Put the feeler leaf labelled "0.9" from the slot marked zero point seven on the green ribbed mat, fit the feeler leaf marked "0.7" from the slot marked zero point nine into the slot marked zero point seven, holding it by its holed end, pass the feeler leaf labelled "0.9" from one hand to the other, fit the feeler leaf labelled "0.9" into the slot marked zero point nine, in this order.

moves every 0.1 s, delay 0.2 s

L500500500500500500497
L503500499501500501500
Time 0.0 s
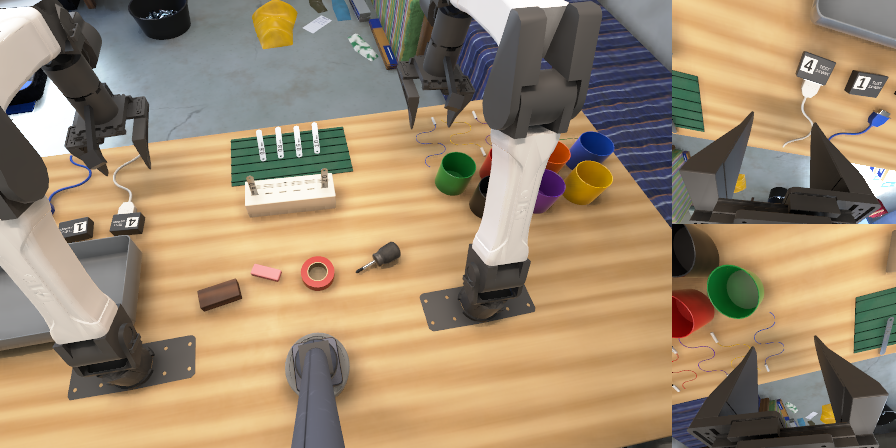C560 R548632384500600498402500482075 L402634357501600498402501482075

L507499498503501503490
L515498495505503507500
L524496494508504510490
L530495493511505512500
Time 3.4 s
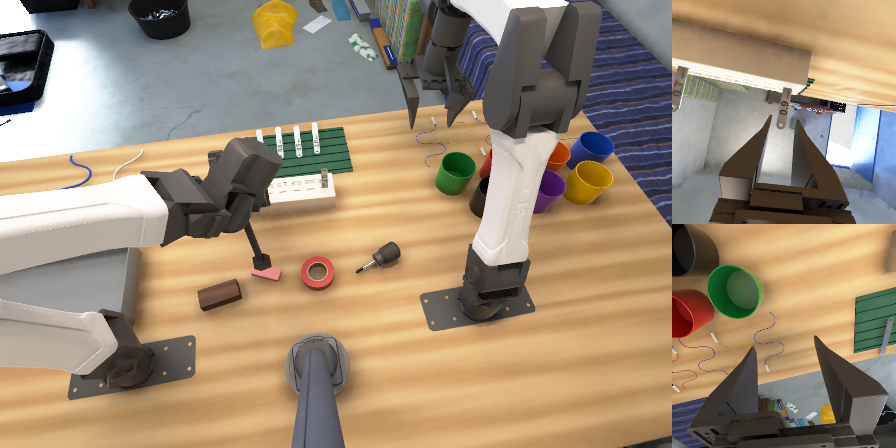C560 R548632384500600498402500482075 L459637350488555583401496488028

L499507508
L500505505
L500504503
hold
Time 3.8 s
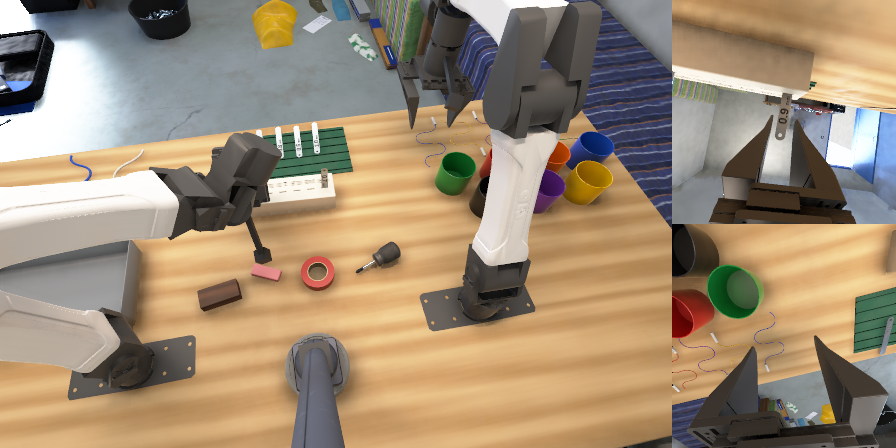C560 R548632384500600498402500482075 L458640354487555582401495488028

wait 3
L500501499
L501501498
L499501499500500500500
hold
L500500499
hold
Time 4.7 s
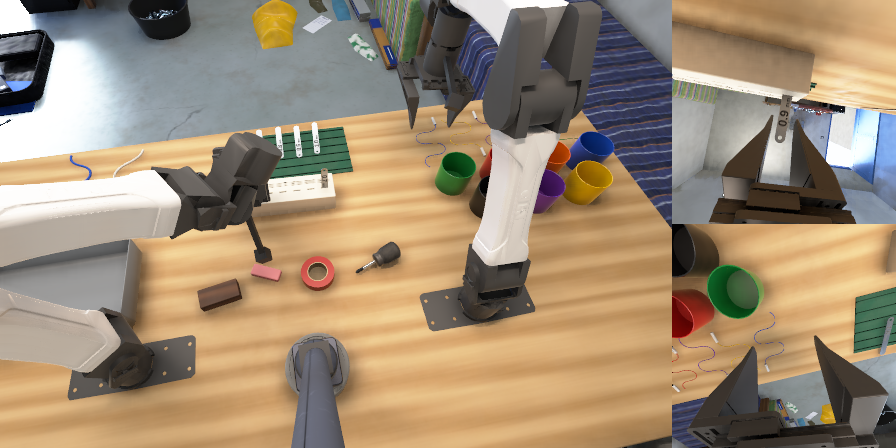C560 R548632384500600498402500482075 L458640354488555582401495488028

hold
L500499500500500500480
hold
L501499499
hold
L500498499
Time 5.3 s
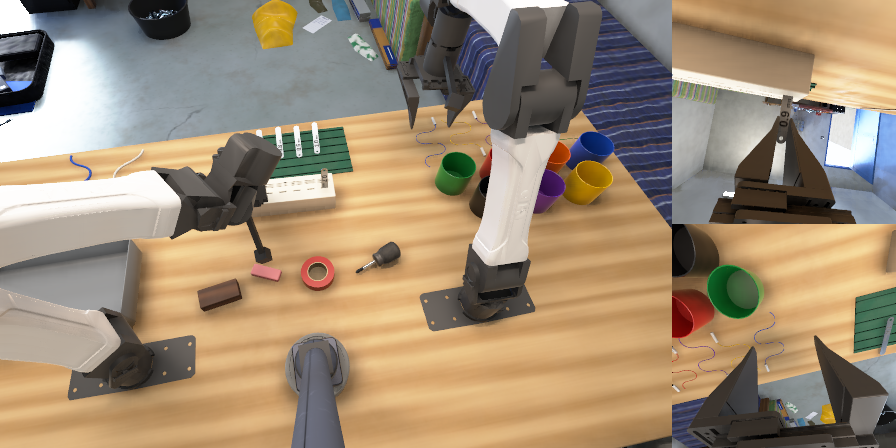C560 R548632384500600498402500482075 L458640354488555582401495488012

L500495499
L500490499
L499484500
L499478500
L500473500500500499500
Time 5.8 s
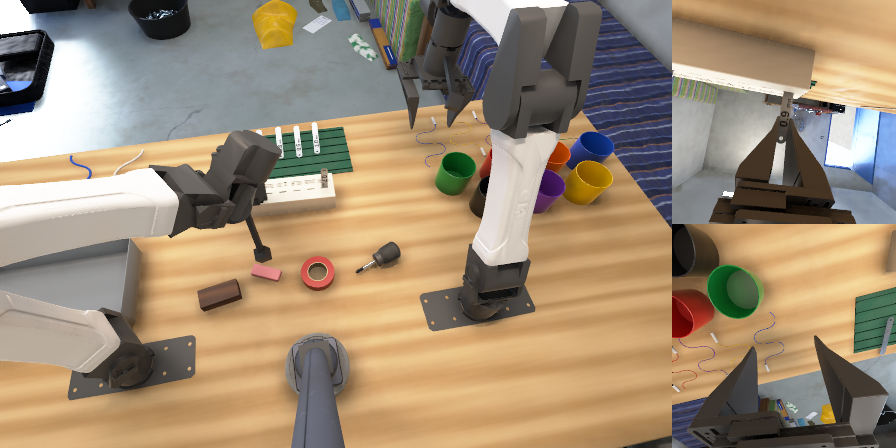C560 R548632384500600498402500482075 L458639353488555582401496488012

L500473501498499498500
L499476503495497495500
L498481505492494493500
L497486507489491490500
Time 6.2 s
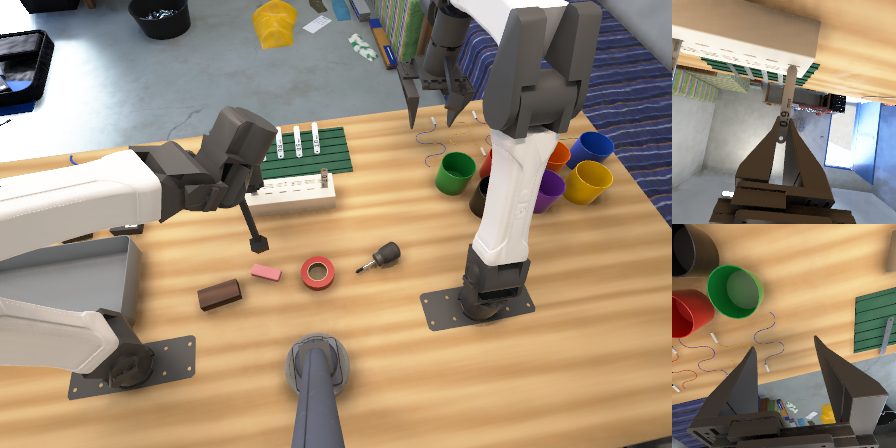C560 R548632384500600498402500482075 L458629354488557581401497487012

R499500499500499500500 L498490508487490489500
R495499497501496501500 L497492508487490489500
R491497495501491502489 L497492508487490488500
R484495492503486504500 L497491508486490488500
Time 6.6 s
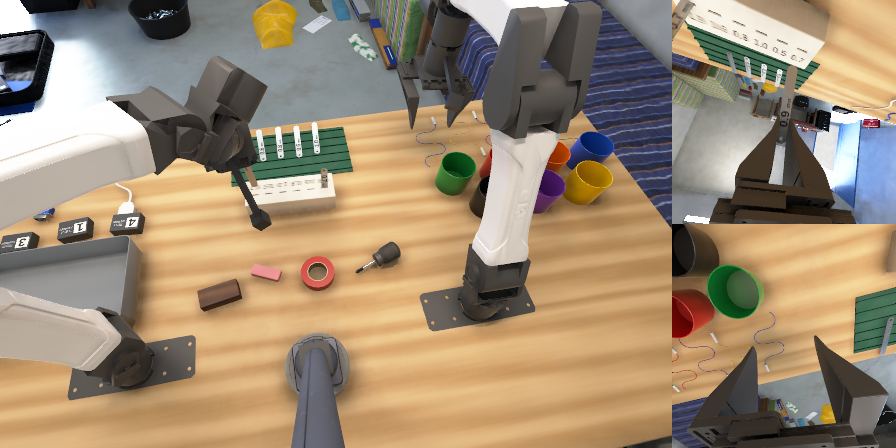C560 R547632384500600498402500481075 L457624357487570570403507475012

R480494491504483505490 L497491508486490488500
R479494490504481505500 L497492509487490488500
R479494490504480505492 L497496508487490488500
R479495488504480505500 L497501509486490488500
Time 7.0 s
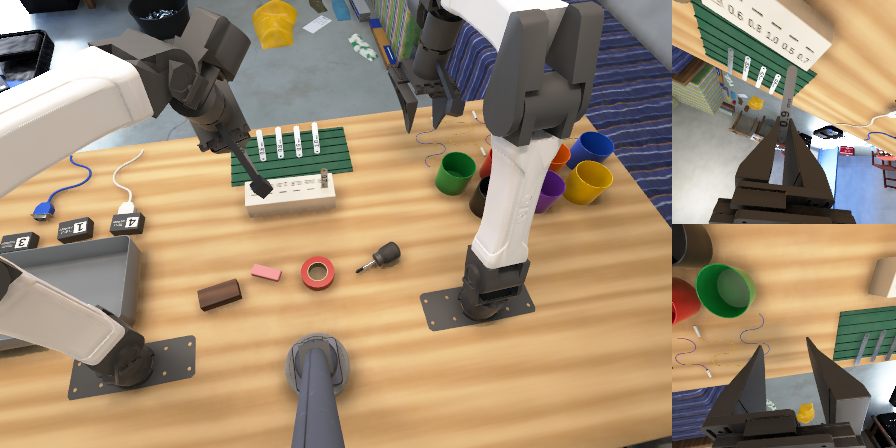C560 R541631381495600501407496463056 L456621360491583554409516461012

R479495487504481505492 L497505509486490488500
R479494489504481505500 L498506509487489489500
R478495490504480506495 L498506508487489489500
R477496491504480506500 L498506508487490488500
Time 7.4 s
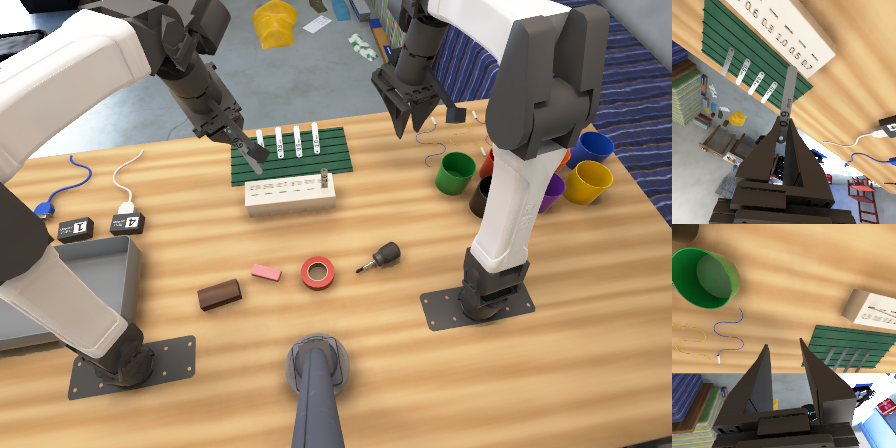C560 R533629376488599504421493439040 L455621363499593537419521445012

R477497490504480505496 L497507508486490488500
R477497490505480505500 L497508508486490488500
R478497489505481506497 L498510508487490488500
R479497489504481506500 L498513508487490488500
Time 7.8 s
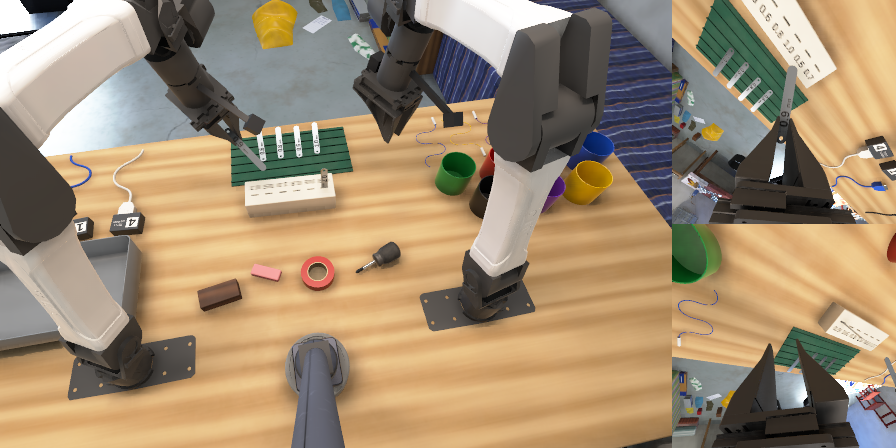C560 R524628373481598504440492420031 L454624366510597520431521431012

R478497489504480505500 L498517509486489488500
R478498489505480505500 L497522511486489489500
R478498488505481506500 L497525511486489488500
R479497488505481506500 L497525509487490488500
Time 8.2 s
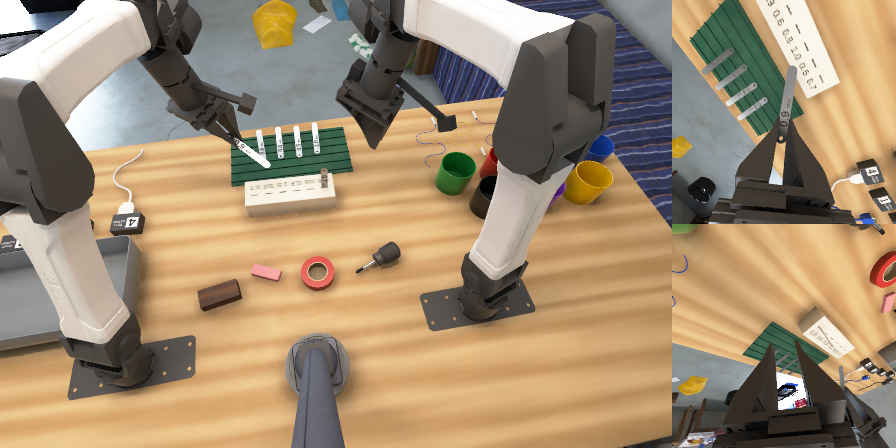C560 R516627369473596504464493407028 L453629369524597505445518419012

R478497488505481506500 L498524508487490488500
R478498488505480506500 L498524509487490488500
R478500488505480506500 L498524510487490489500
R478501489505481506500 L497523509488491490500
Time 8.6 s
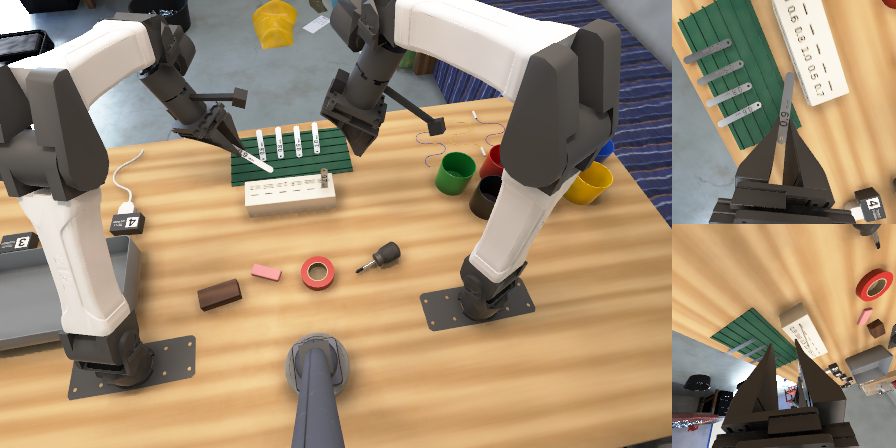C560 R508626364465594502489498401028 L452639372539592492458509410012

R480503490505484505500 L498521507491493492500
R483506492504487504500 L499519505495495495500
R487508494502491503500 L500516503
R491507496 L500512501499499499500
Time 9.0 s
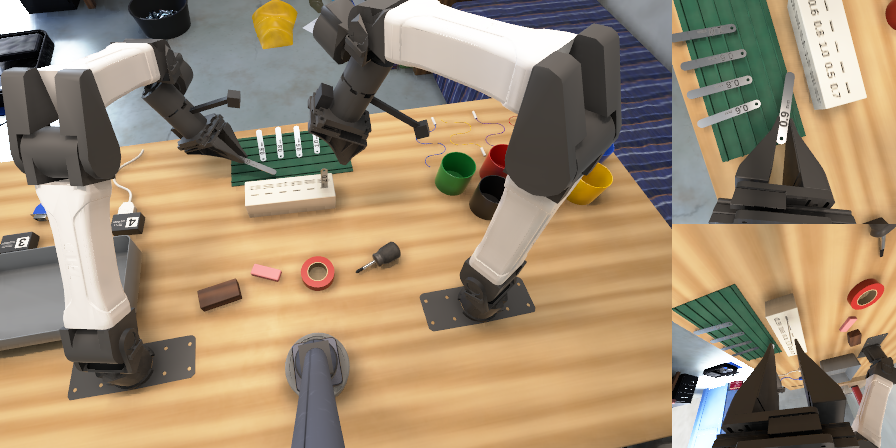C560 R500627361459591499510504401028 L451647375550585484468501405012

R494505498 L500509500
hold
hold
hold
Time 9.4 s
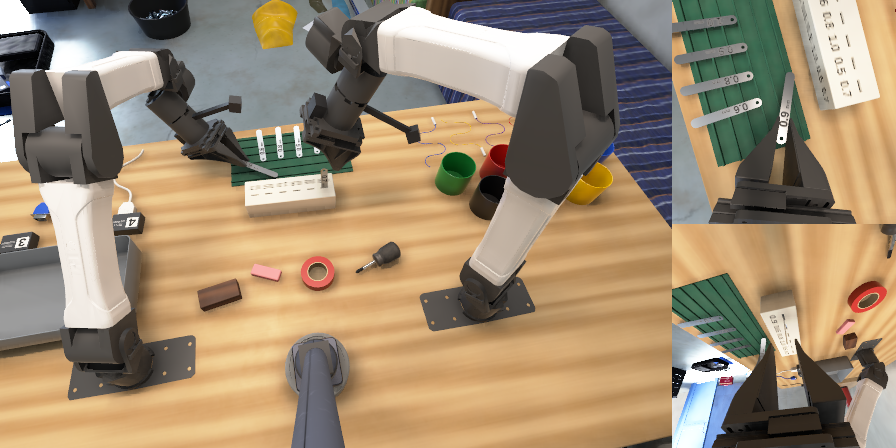C560 R497630360457590498518506402028 L451651376551584484470501405012

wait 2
L500500500499499498500
L500495500499499497500
L500488500498499495500
L501481500498499494500
L501479501499499493500
